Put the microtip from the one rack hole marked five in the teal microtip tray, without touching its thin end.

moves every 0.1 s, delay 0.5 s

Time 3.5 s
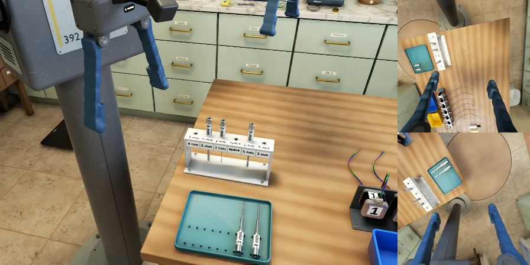C538 R472568358500600500444500417124e404518312 L544564436500600500555500583124e535486518

hold
L499501499499499501500
L498503498498496504460
L496507497496493507460
L494510495494489510460
L492513494492487513460
L492514494492485514460
L492515493492485514460
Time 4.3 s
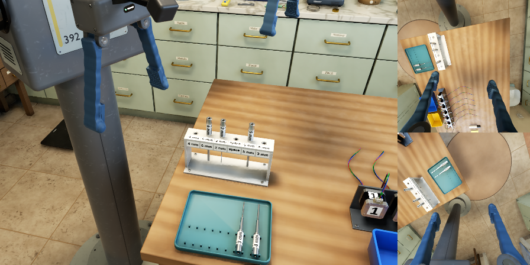C538 R472568358500600500444500417124e404518312 L544564435499600499554501584124e536486518

L492515493491485514460
L491516493491485515467
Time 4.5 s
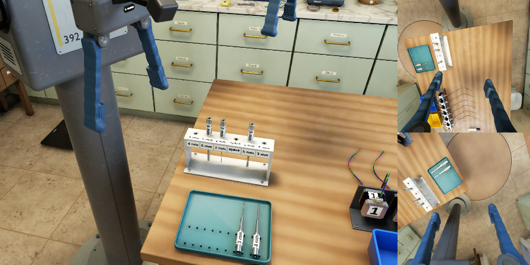C538 R472568358500600500444500417124e404518312 L543566435495600497550506586084e537489520

L492516493491485515500
L492517492491485515500
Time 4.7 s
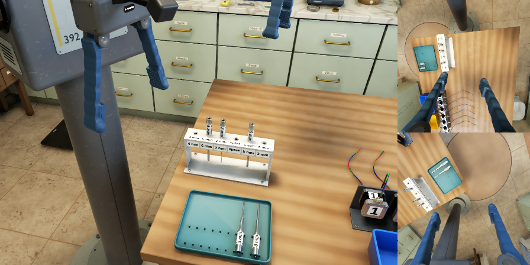C538 R472568358500600500444500417124e404518312 L541568434487599491542514590084e540494522

L492517492491485514500
L492517492491485514500
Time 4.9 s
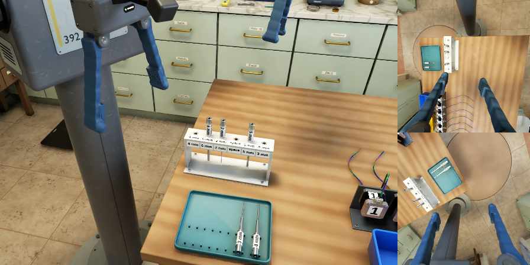C538 R472568358500600500444500417124e404518312 L540571433480597485532521593058e542500525

L492517492492485514500
L492518492492486514500
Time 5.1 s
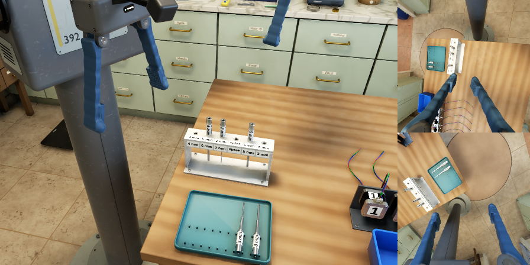C538 R472568358500600500444500417124e404518312 L538574431472593477520529594038e543506529

L493518492491486514500
L493518492491485514500
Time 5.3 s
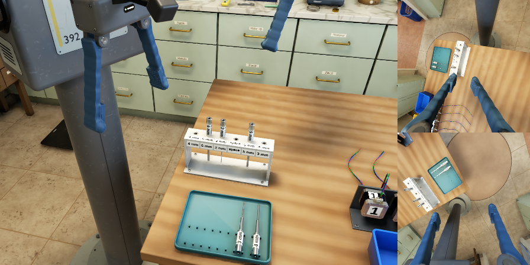C538 R472568358500600500444500417124e404518312 L537577430466589470509535593038e544513533

L494518492491485514500
L494518492491485515500
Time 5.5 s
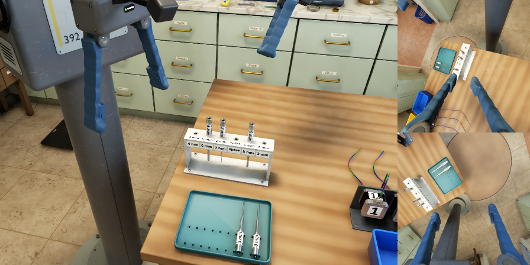C538 R472568358500600500444500417124e404518312 L535580428462584462497540591038e544521536

L494518492491485514500
L494518492492485514500e478559515
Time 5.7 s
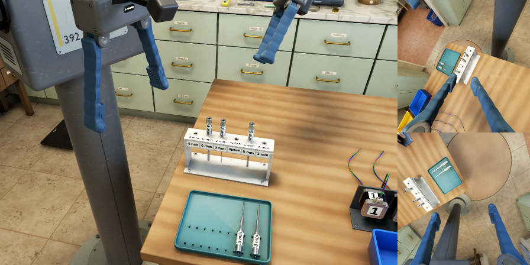C538 R472568358500600500444500417124e404518312 L534583427459579454485544589038e544528539

L495518492492485514500e475553514
L495518492492485514500e473548512
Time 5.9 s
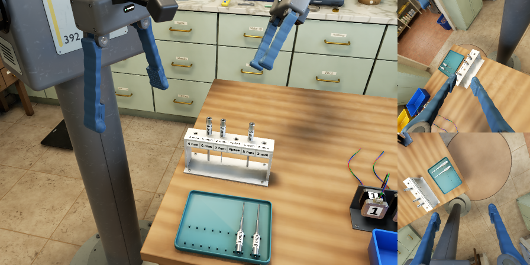C538 R472568358500600500444500417124e404518312 L533587425456570444470547583038e542538543

L495518493492485514500e470546511
L496517493491485514500e468544510
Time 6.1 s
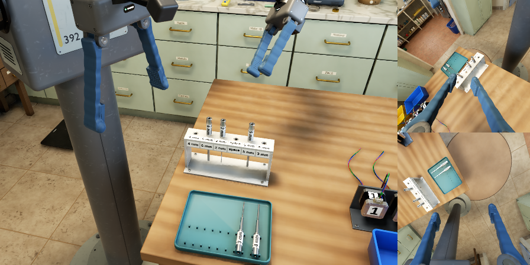C538 R472568358500600500444500417124e404518312 L531590424455563436458548577038e539550546

L497517492491485514500
L497517492491485515500
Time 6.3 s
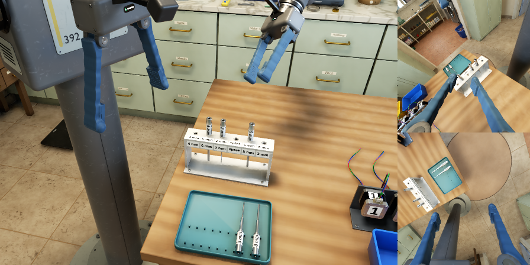C538 R472568358500600500444500417124e404518312 L531593423456558431450548572038e535560548

L497516492492485515500
L497516493492485514500
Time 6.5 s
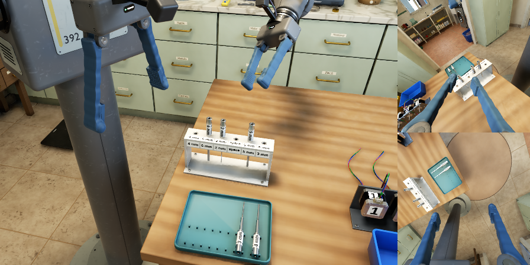C538 R472568358500600500444500417124e404518312 L530596421458550424439546564038e530568551

L498515493492484514500
L498515493492484514500
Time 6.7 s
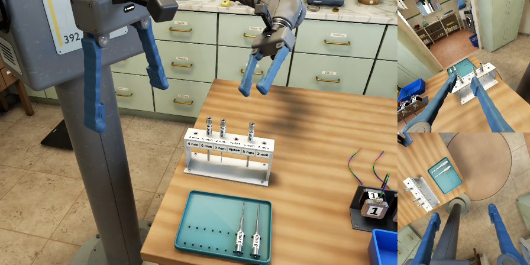C538 R472568358500600500444500417124e404518312 L529599420461542418429543556038e524576552

L499514493492485514500
L499514493492485514500
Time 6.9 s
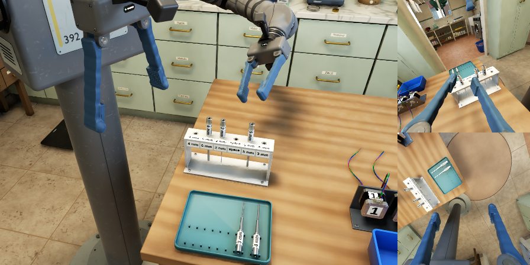C538 R472568358500600500444500417124e404518312 L528603418467532411419538544038e518583553

L500513493492485514500
L500513493492485514500
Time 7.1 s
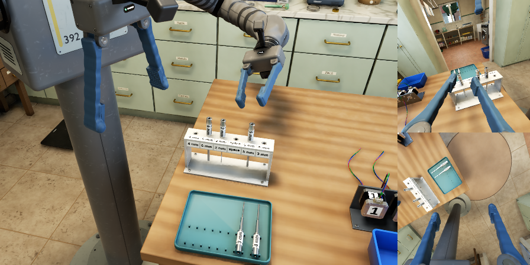C538 R472568358500600500444500417124e404518312 L528605417471527408413534537038e511589553

L500512493492485514500
L501511493492487513500
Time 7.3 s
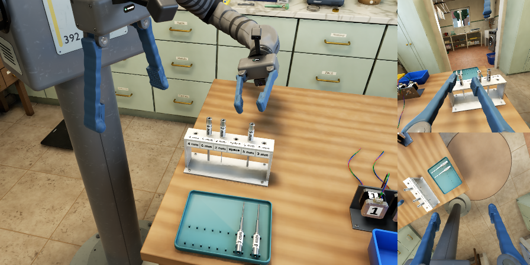C538 R472568358500600500444500417124e404518312 L528608416478520404408527527038e503595553

L501510494494490510500
L501508495496493506500
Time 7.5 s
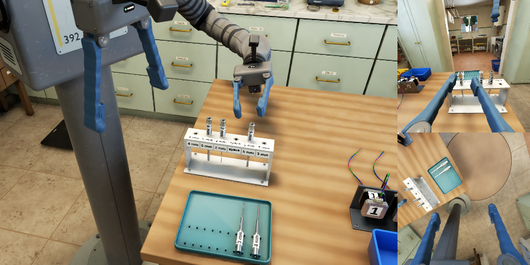C538 R472568358500600500444500417124e404518312 L528610415486513402403520517038e496600552

hold
hold
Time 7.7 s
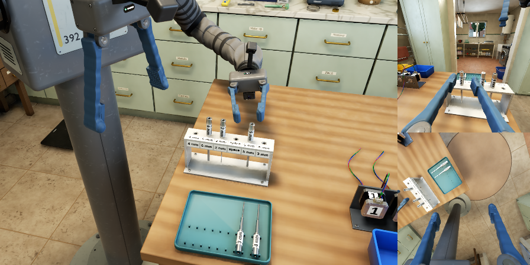C538 R472568358500600500444500417124e404518312 L528612413494507400401512507038e488605550

hold
hold
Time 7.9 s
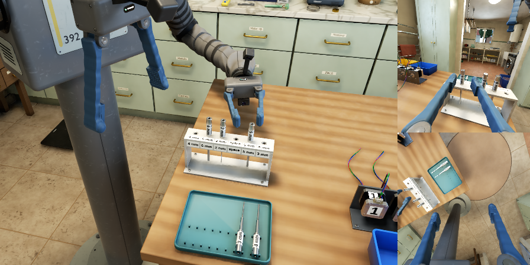C538 R472568358500600500444500417124e404518312 L528614412501502400400504499038e481609547

hold
hold
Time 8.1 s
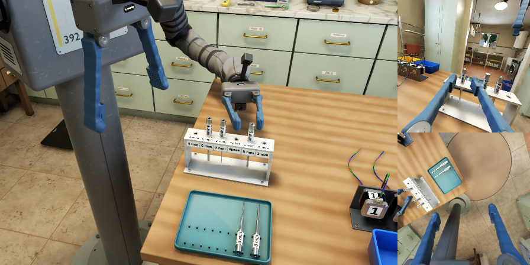C538 R472568358500600500444500417124e404518312 L528616411505500400400500495038e478611546

L501499491
L501498482
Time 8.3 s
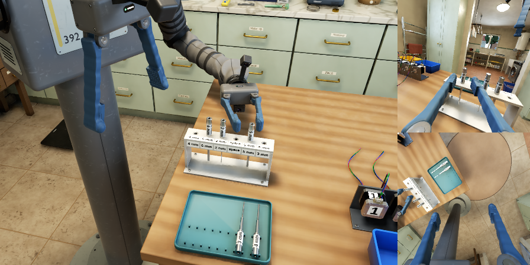C538 R472568358500600500444500417124e404518312 L528616411506500400400500494038e478611546

L502498477
L502499480501499500500
L501499487
hold
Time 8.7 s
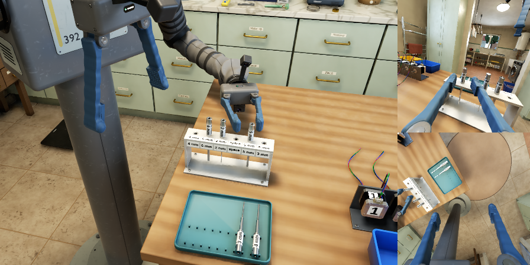C538 R472568358500600500444500417124e404518312 L528616410506500400400500494038e479611546

hold
L500500500500500500462
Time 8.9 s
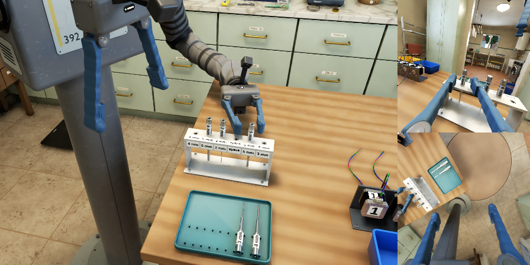C538 R472568358500600500444500417124e404518312 L528615406506500400400500494038e482612543

hold
hold
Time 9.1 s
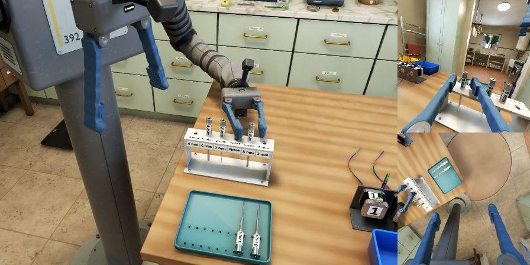C538 R472568358500600500444500417124e404518312 L528615403507501400400500493038e486613542

hold
hold
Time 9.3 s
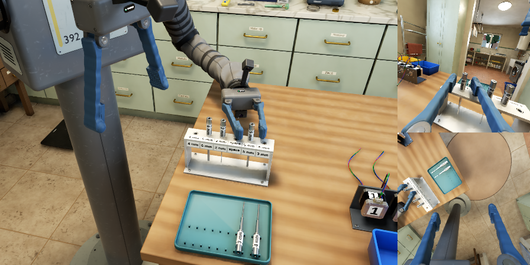C538 R472568358500600500444500417124e404518312 L528615403507501400400500493038e486613542

hold
hold
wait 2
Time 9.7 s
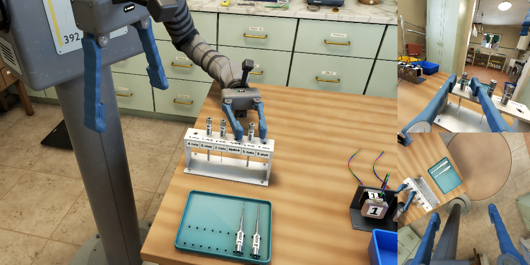C538 R472568358500600500444500417124e404518312 L528615403507501400400500493035e486613542

hold
Le502499501
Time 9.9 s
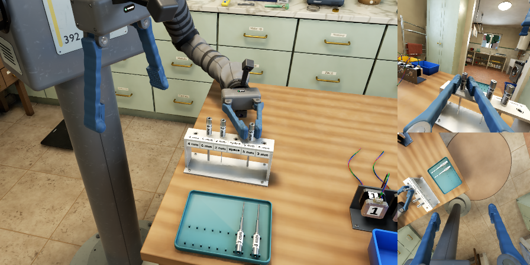C538 R472568358500600500444500417124e404518312 L528615403507501400400500493012e486613542

Le508495504
Le513492506
L500494500e518488508
L500483500e525483511
L500471500e535475514
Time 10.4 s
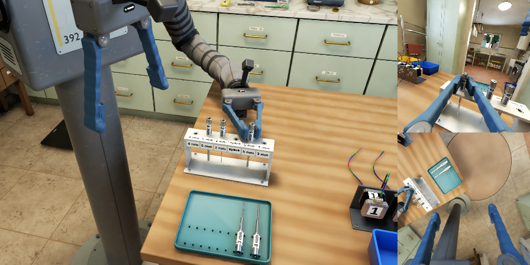C538 R472568358500600500444500417124e404518312 L528615403507501400400500493011e486612542

L500463500e546465515
L499459500e553456514
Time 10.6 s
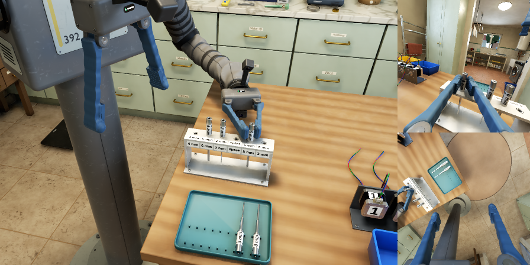C538 R472568358500600500444500417124e404518312 L528615403507501400400500493011e488611543

L500459500e557448511
L499462498e556446505
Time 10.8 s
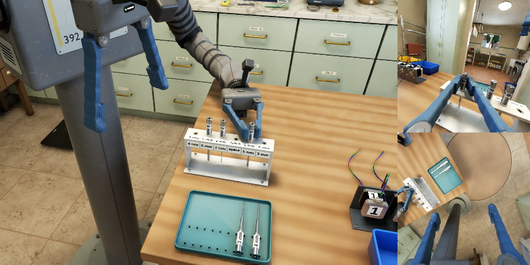C538 R472568358500600500444500417124e404518312 L528614403507501400400500493011e492609545

L498467496499500500500e550450499
L495475489e543464489
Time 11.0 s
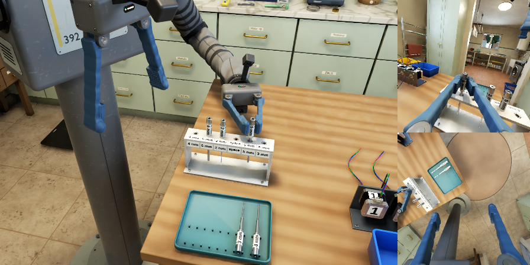C538 R472568358500600500444500417124e404518312 L529608403507501400400500493011e500602548

L491486480e536485478
L486499470500500500500e530507467
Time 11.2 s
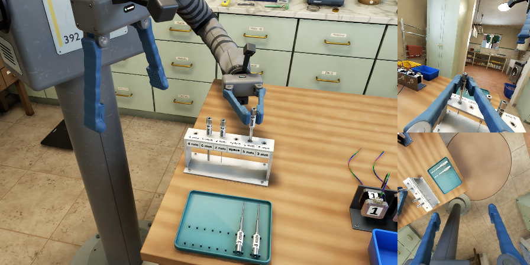C538 R472568358500600500444500417124e404518312 L528601403507501400400500493011e511593550

L482512461502500500500e525524458
L479520458507501500500e526524452
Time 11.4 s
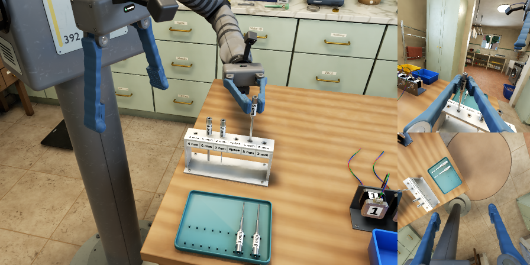C538 R472568358500600500444500417124e404518312 L528594403507501400400500493011e521583550

L480523462514502499500e532509451
L483523468519503499500e537492452
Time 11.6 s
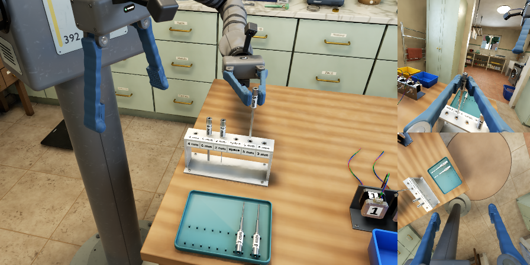C538 R472568358500600500444500417124e404518312 L527590401507500400400500493011e528579547

L486522475523504499500e538483453
L487522478524504499500e534482452
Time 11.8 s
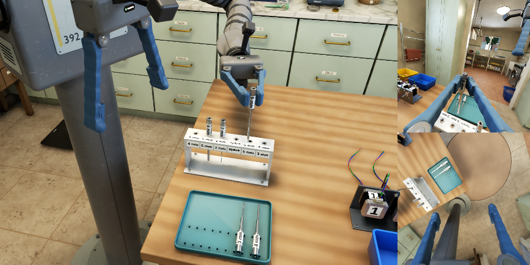C538 R472568358500600500444500417124e404518312 L525590395507500400400500493011e532583540

L488521480524504499500
L488520481523504499500
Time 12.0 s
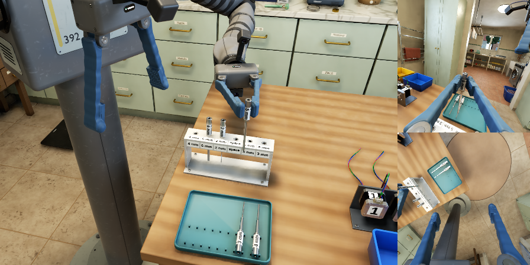C538 R472568358500600500444500417124e404518312 L521594387507504400400500493011e537587531

L489519483523504499500
L490519484524503499500
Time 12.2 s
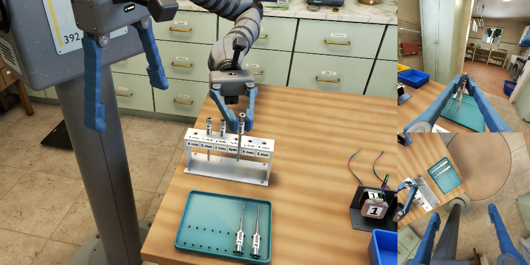C538 R472568358500600500444500417124e404518312 L518599380505519402400502495011e544585522

L490518484524503499500
L490518485523503499500
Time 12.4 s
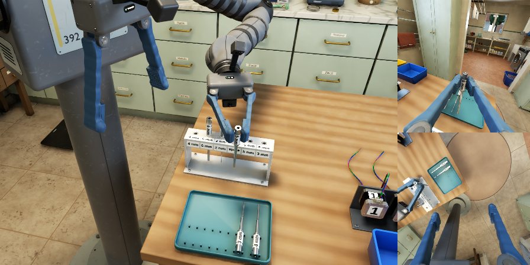C538 R472568358500600500444500417124e404518312 L515603377503533406400504498011e549582514

L490518486523503499500
L491518486523503499500
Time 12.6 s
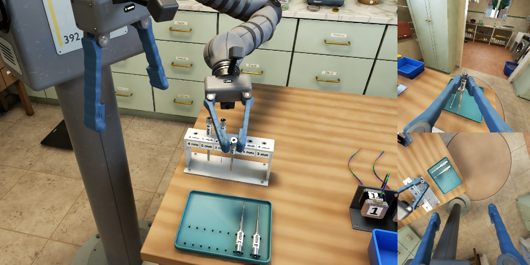C538 R472568358500600500444500417124e404518312 L514605374502542409400504500011e553580505

L492518486523503499500
L492518487523503499500
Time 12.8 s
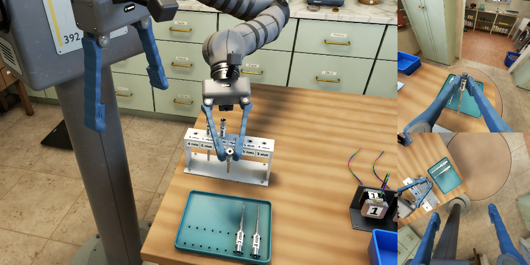C538 R472568358500600500444500417124e404518312 L512609371501555416400505503011e556577494

L492518488523503499500
L492517488523503498500
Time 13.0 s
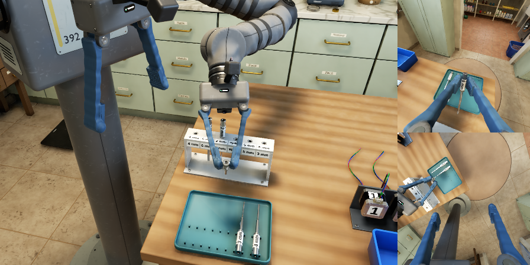C538 R472568358500600500444500417124e404518312 L510613368500568427400506506011e557575484

L492518488522503498500
L493519489522503498500
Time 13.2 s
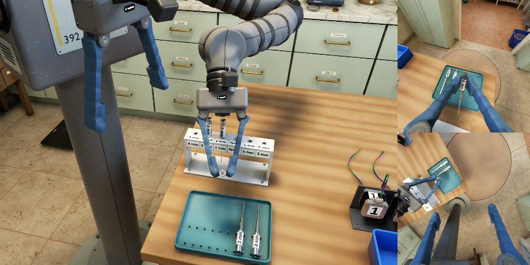C538 R472568358500600500444500417124e404518312 L509615366499576435400505508011e558571474

L493520489522503499500
L494521489522503499500
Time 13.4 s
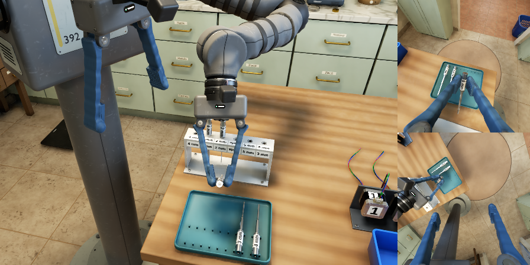C538 R472568358500600500444500417124e404518312 L508619363498584446401505511011e557568464

L494522490522503499500
L494523491519502498500
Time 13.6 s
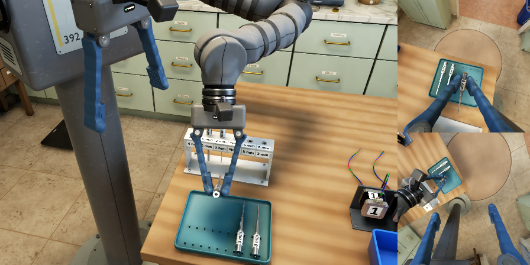C538 R472568358500600500444500417124e404518312 L506622361498591459401504513011e555564454

L495524493512501499500
L497522495506501499500
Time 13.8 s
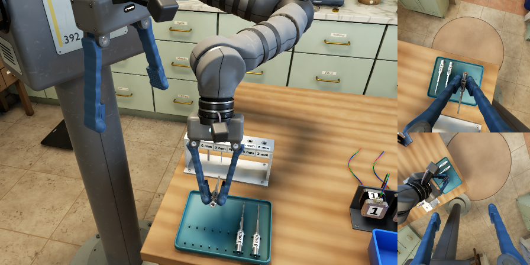C538 R472568358500600500444500417124e404518312 L505626359499596472401504516011e552562445

L499514498
hold
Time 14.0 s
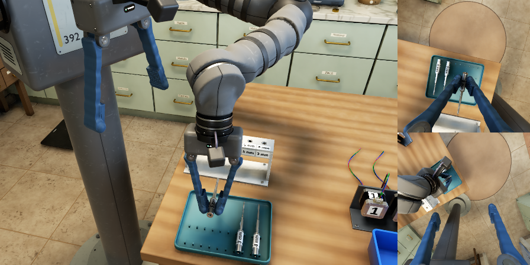C538 R472568358500600500444500417124e404518312 L504630357499599485402501518011e547560436

hold
L500500500
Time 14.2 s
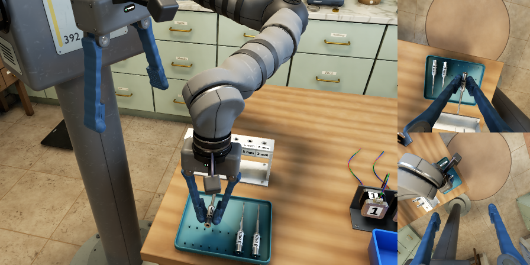C538 R472568358500600500444500417124e404518312 L503634356500600497402500519011e542561429

hold
hold
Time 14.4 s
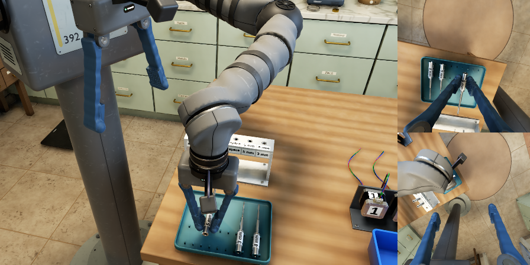C538 R472568358500600500444500417124e404518312 L502638355500600500402500520011e541562428

hold
L500505500500499500500
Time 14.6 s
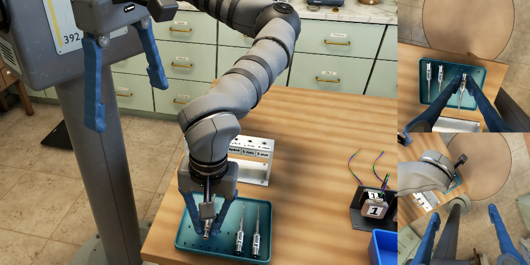C538 R472568358500600500444500417124e404518312 L502639355500600500402500520011e541563428

L500511499
L500514499
L499512499
L499510500
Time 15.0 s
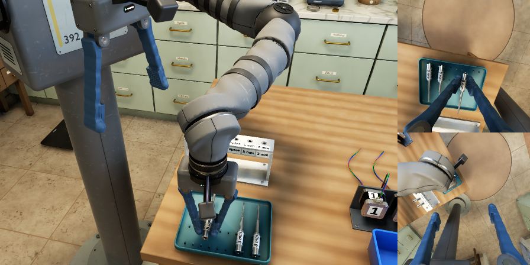C538 R472568358500600500444500417124e404518312 L502639355500600500402500520011e541563428

L500508500
L500505500
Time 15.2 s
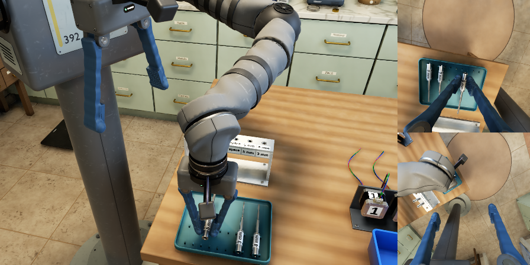C538 R472568358500600500444500417124e404518312 L502640355500600500402500519011e540564428

L500502500
hold
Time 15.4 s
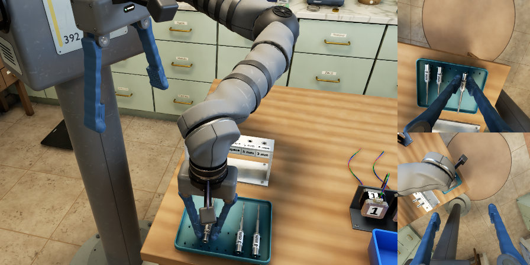C538 R472568358500600500444500417124e404518312 L502643355500600500402500519011e540565428

hold
L500500500500500500510
